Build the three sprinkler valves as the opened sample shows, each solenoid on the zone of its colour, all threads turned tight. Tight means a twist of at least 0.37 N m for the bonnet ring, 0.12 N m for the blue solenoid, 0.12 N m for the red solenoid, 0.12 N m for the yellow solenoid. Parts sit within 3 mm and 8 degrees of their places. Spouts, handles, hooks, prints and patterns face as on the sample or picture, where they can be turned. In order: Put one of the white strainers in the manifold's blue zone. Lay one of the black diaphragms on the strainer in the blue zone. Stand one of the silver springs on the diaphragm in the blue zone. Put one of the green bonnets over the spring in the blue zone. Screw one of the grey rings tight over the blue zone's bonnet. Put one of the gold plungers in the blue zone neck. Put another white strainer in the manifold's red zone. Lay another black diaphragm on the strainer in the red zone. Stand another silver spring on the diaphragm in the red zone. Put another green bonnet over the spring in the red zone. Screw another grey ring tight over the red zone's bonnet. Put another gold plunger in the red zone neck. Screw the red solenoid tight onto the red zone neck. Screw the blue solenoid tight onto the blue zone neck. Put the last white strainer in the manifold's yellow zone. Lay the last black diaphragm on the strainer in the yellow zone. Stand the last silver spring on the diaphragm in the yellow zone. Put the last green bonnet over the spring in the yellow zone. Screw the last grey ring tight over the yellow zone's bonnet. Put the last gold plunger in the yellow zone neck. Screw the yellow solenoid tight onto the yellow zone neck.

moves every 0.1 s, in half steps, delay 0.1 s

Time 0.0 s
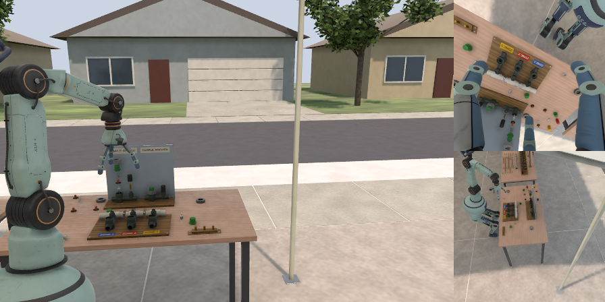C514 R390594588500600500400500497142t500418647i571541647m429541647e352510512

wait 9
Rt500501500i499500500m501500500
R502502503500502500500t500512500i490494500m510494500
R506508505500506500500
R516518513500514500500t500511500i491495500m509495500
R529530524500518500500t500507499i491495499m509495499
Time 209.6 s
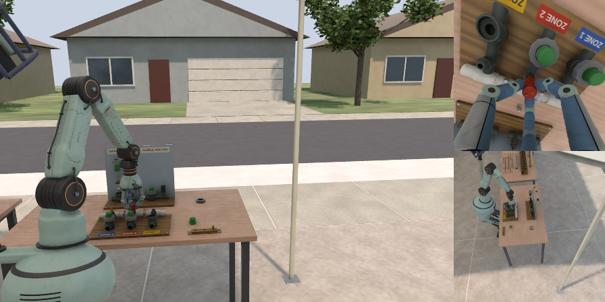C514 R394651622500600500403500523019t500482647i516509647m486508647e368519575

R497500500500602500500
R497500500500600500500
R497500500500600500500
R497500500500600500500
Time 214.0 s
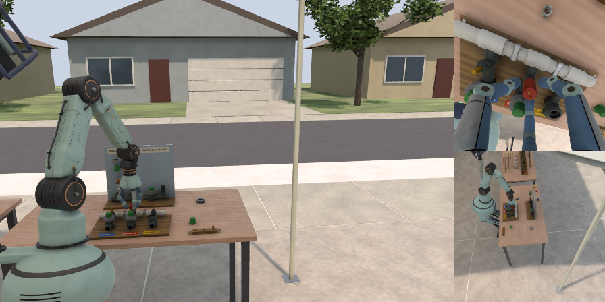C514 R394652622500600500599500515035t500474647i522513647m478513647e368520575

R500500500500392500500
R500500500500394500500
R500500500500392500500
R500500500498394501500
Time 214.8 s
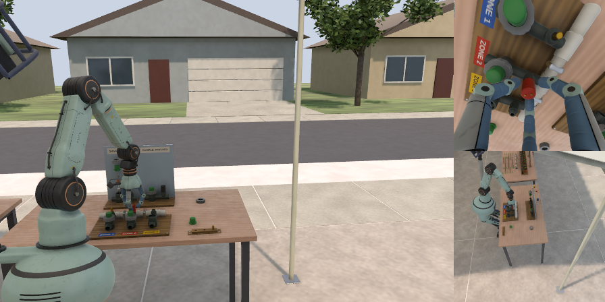C514 R394652622500600500478500598035t500474647i522513647m478513647e368520575

R500500500500394500500
R500500500500392500500
R500500500500394500500
R500500500500392500500
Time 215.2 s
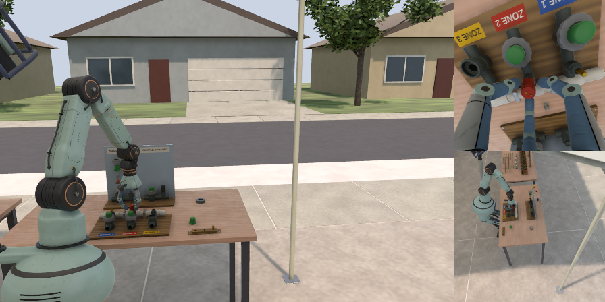C514 R394652622500600500414500552035t500474647i522513647m478513647e368520575

R500500500500392500500
R500500500500394500500
R500500500500394500500
R500500500500408500500
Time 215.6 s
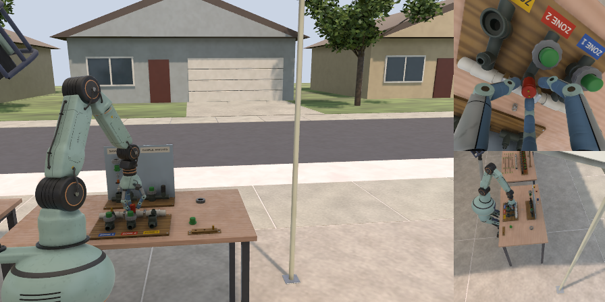C514 R394652622500600500402500482035t500474647i522513647m478513647e368520575

R500500500500420500500
R500500500500442500500
R500500500500464500500
R500500500500482500500
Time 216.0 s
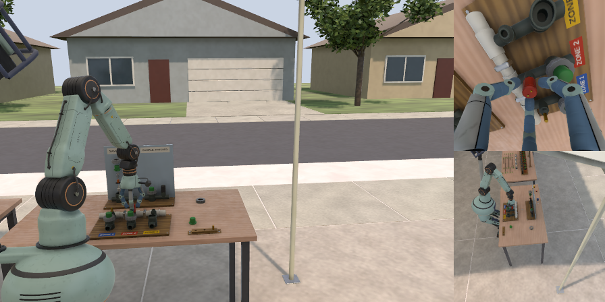C514 R394652622500600500428500430035t500474647i522513647m478513647e368520575

hold
hold
R500500500500504500500t500506500i494497500m504497500
R500500500500506500500
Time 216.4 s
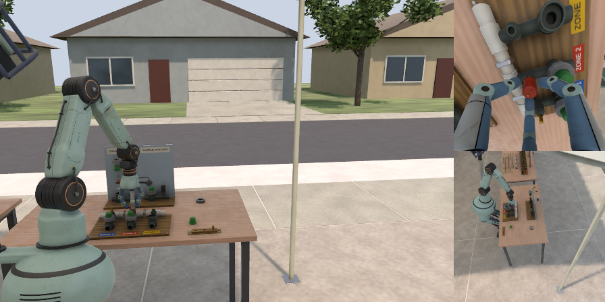C514 R394652622500600500434500425035t500474647i522513647m478513647e368520575

R500500500500508500500t500506500m505497500
R500500500500512500500t500506499i494497499m505497499
R500500500500524500500t500506499i498499499m505497500
R500500500500540500500t500501499i499499499m504498500
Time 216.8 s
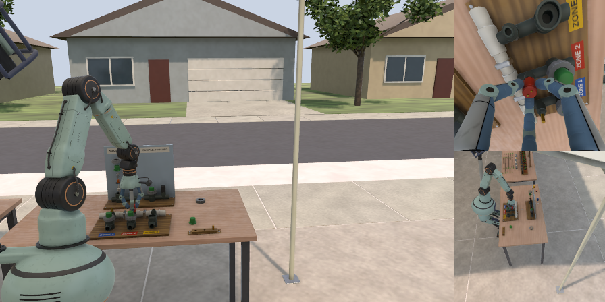C514 R394652622500600500429500429023t500481647i517510648m483510647e368520575

R500500500500552500500t500502499i497498499m501500500
R500500500500562500500t500507497i490494496m506497497
R500502500500580500500t500511495i485492493m510494494
R500502500500596500500t500512495m511493494
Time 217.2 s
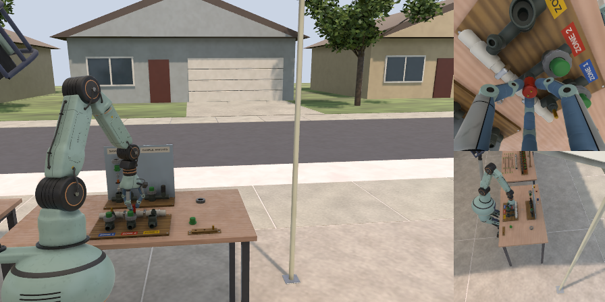C514 R394652622500600500406500467021t500482647i517509647m485509647e368520575

R499500498500604500500i485492493m511493494
R499500498500606500500t500513495i484491492m513493493
R499500498500606500500t500514494i483490491m514492492
R498500501500602500500i484490491
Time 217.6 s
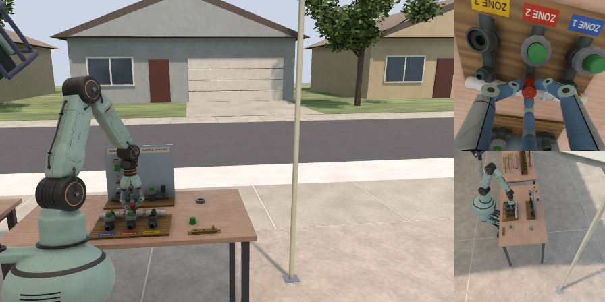C514 R394652622500600500410500543019t500482647i515509647m485508646e368520575

R498500501500604500500
R497500500500604500500
R497500500500606500500
R497500500500606500500
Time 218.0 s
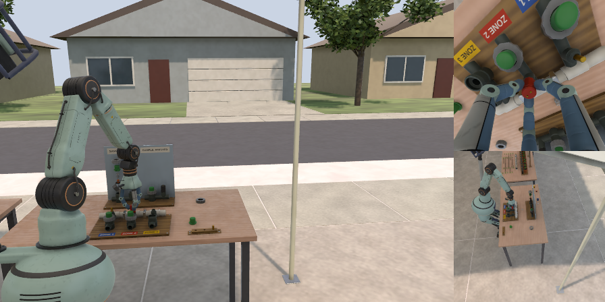C514 R394652622500600500458500591019t500482647i515509647m485508646e368520575

R498500501500606500500i486490491m516493491
R498500501500604500500
R498500501500604500500
R498500501500604500500
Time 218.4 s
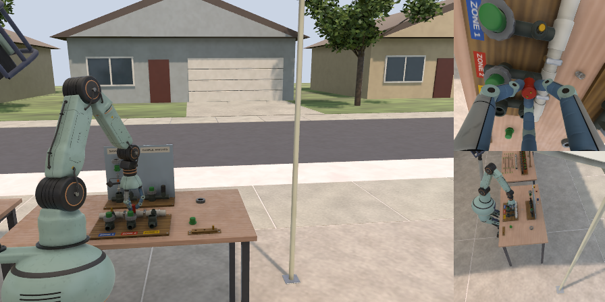C514 R394652622500600500544500590019t500482647i515509647m484508646e368520575

R498500501502606499500
R498500501502604499500
R498500501500604500500
R498500501500606500500
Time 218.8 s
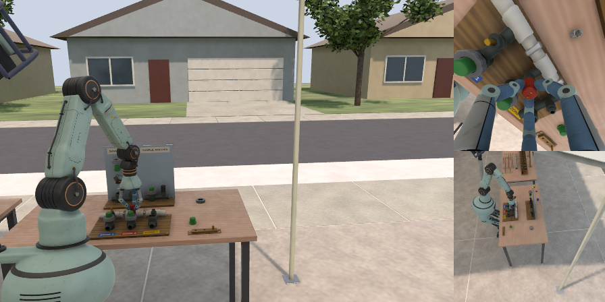C514 R394652622500600500595500532019t500483647i515510647m485509646e368520575

R498500501502604499500
R500500503502604499500
R500500503500604500500i483490491m514489492
R500500503500602500500
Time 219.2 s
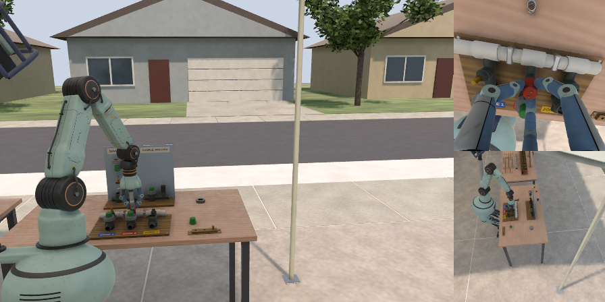C514 R394652622500600500589500455019t500483647i517507647m487511646e368520575

R501500504502592499500i481494491m511486492
R501500504502580499500i478498491m508484493
R502500503500564500500i477500491m506481493
R502498503500548500500i476503491m505479492
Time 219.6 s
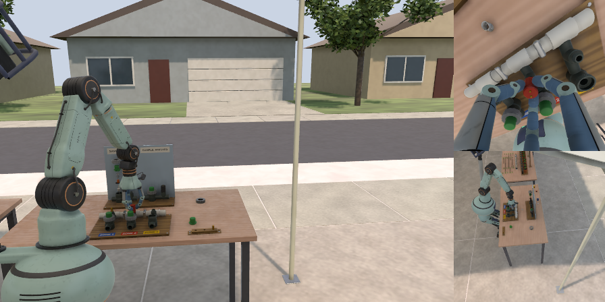C514 R393652622500600500544500410019t500484646i520502646m492515645e368520575

R501498502500534500500i477505492m504477492
R500500500500522500500t501512494i477507492m504476492
R500500500500512500500
hold
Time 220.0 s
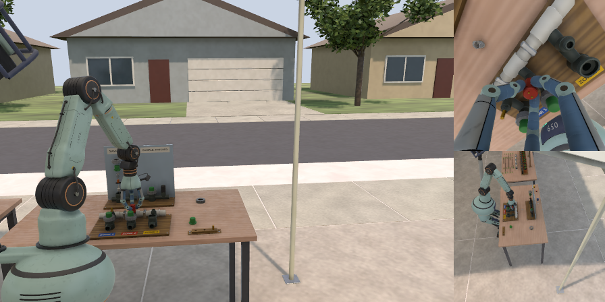C514 R394652622500600500524500403019t500484646i518501646m492516645e368520575

hold
Rt501506497i488503497m503488497
Rt500500501i500499500m501500500
Rt500498500i502501500m498501500
Rt500496500i503503500m495501500
Rt500492499i506508500m490501500
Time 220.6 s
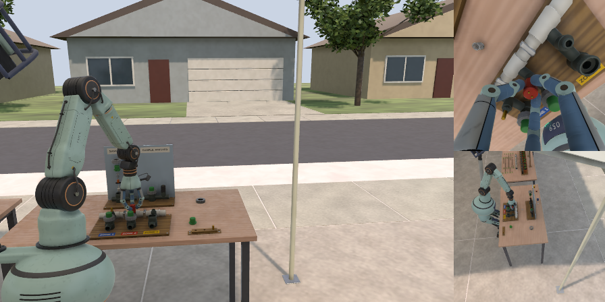C514 R394652622500600500523500403023t500482647i520499646m492518645e368520575

Rt500492499i505511500m489501501
Rt500495500i501510500m490496501
Rm494495501
R500498500m497495501
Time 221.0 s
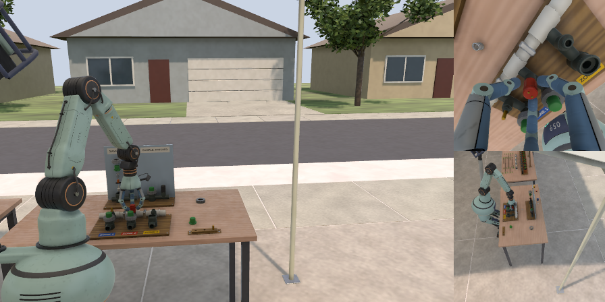C514 R394652622500600500522500403035t500474646i524510646m481517646e368520575

R500494500i499501500
R500484500499496498500
R500470500499486498500
R493454500500466500500
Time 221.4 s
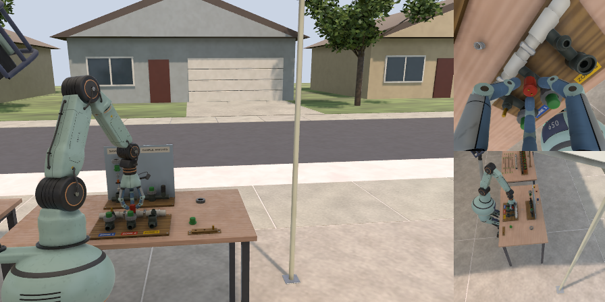C514 R394648622500600500527500404035t500475646i522512646m479513647e367518573

R481438501501444502500
R468424500500424500500
R458416500500410500500
R450410502498404501500
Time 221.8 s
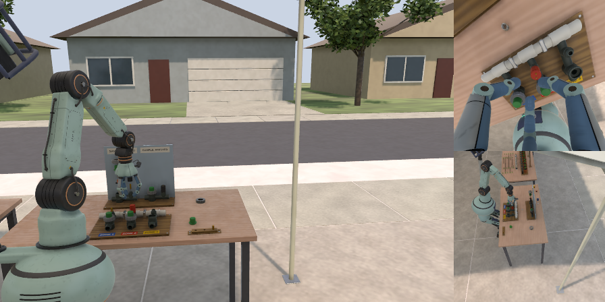C514 R388635623501600500566500425035t500475646i522512646m479513647e363515564

R448410503498402501500
R448412503498402501500
R445410502498402501500
R444408501498402501500
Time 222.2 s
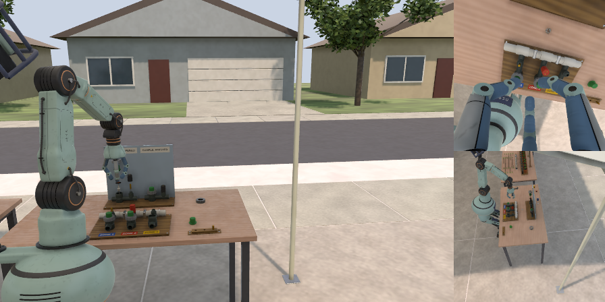C514 R375612623501600500600499500035t500475646i522512646m479513647e357510547

R445410502498402501500
R443408503498400501500
R443410503498400501500
R448414503498402501500
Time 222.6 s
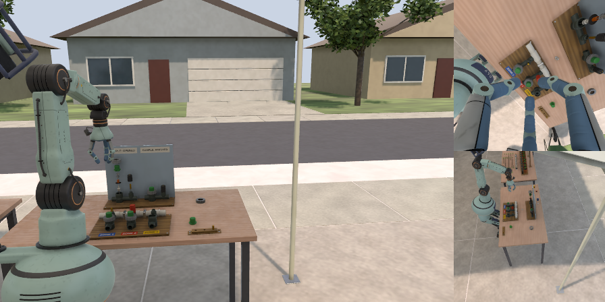C514 R363592623501600500574499568035t500475646i522512646m479513647e357509538

R451418503498402501500
R458432503498408501500
R467448502498418501500
R478466501498436501500
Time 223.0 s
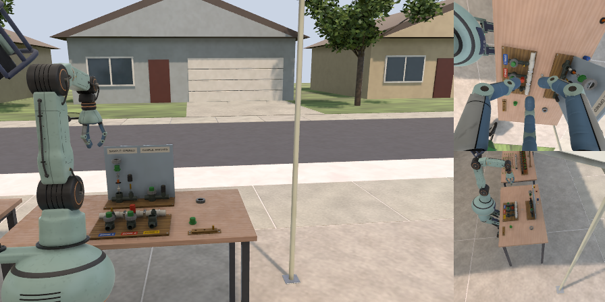C514 R353577624501600500512500599035t500475646i522512646m479513647e359509536

R490484503498458501500
R496494501500476503500
R498498501
hold
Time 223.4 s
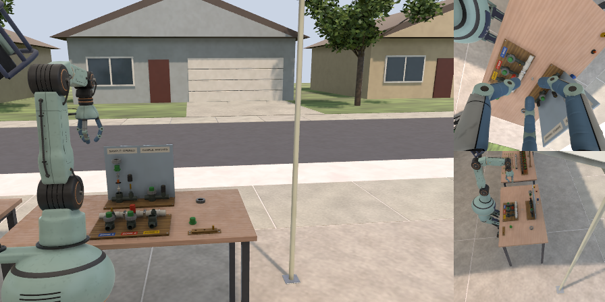C514 R352574624500600500491500600035t500475646i522512646m479513647e359509536

R500500500
hold
B499499498
B496497492
B493493483
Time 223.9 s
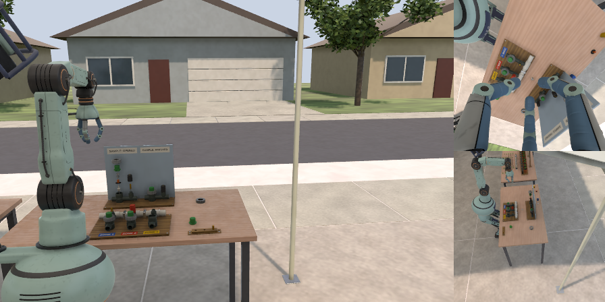C514 R352574624500600500492500600035t500475646i522512646m479513647e359509536

B490490473
B487486464
B483483456
B480480448
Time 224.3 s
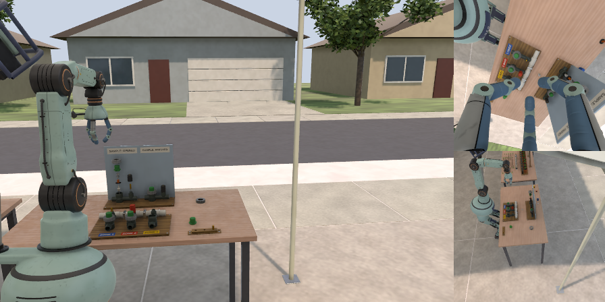C514 R365574619500600500501500600035t500475646i522512646m479513647e363509532

B478478441
B475476435
B473475431
B471473425
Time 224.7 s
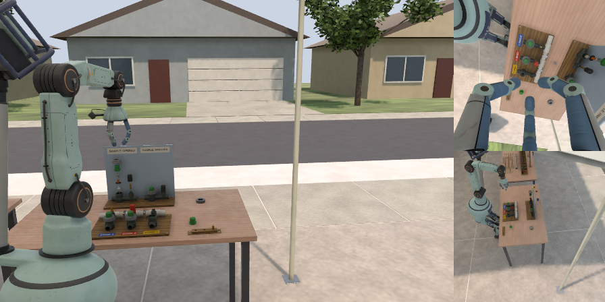C514 R393574605499600500522500597035t500475646i522512646m479513647e373509519

B470472422
B470471422
B469470420
B468470418
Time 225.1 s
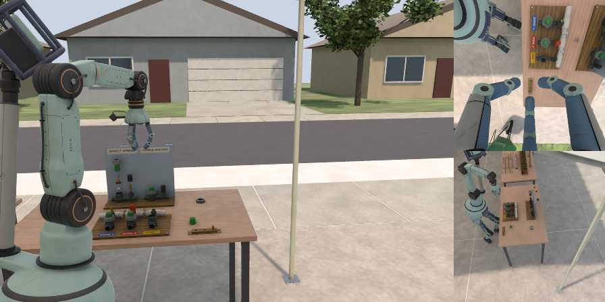C514 R417574585499600500542500591035t500475646i522512646m479513647e379509508

B469471421
R498500501499500498500 B470472424
B471473425
B472474428
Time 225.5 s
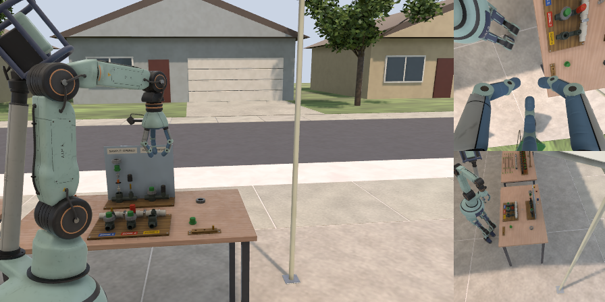C514 R442574553500600500565500576035t500475646i522512646m479513647e384509486

B475476435
B477478440
B481481449
B483483455
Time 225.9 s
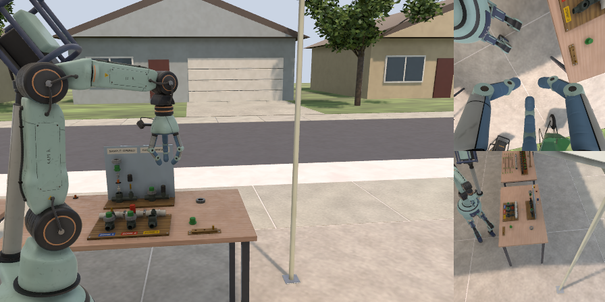C514 R451574530500600500577500564035t500475646i522512646m479513647e384509476

B486486462
B490489472
B493492481
B496496490
